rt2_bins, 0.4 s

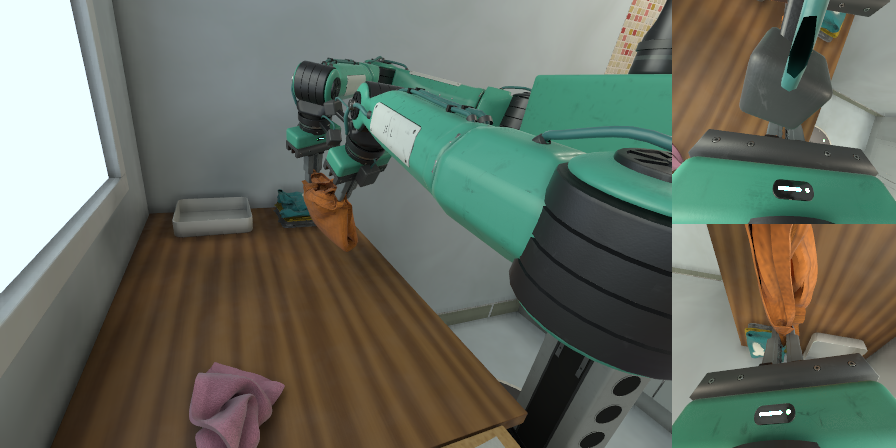R 589 -224 1019, -3 -31 -95, 86 47 -17, 8. L 533 -107 1020, 12 -55 -83, -89 -42 16, 5. Base. Camera 643 503 1227, -15 -90 -41, -99 13 8

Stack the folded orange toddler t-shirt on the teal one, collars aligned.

0 127 126 130 127 127 131 240 125 125 130 128 126 130 255 128 128 128
